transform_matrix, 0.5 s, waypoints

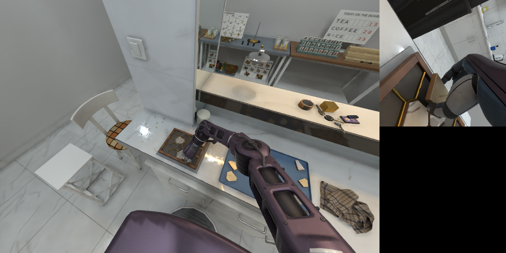R 381 160 52, -2 38 -93, -100 0 2, 24, tips 13 13 104, 12 63 105, 5 37 56, -8 35 51, -18 34 46. Base. Camera 120 30 687, 56 25 -79, 41 -91 0
matrix: -0.004 -1.000 -0.023 0.381 -0.926 -0.005 0.379 0.160 -0.379 0.022 -0.925 0.052; gripper: 0.024; thumb: 0.013 0.013 0.104; index: 0.012 0.063 0.105; middle: 0.005 0.037 0.056; ring: -0.008 0.035 0.051; little: -0.018 0.034 0.046
base: 0.000 0.000 0.000

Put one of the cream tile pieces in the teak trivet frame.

matrix: 0.012 -0.999 -0.030 0.381 -0.925 -0.022 0.379 0.156 -0.379 0.023 -0.925 0.046; gripper: 0.009; thumb: 0.013 0.019 0.104; index: 0.013 0.057 0.105; little: -0.018 0.034 0.045
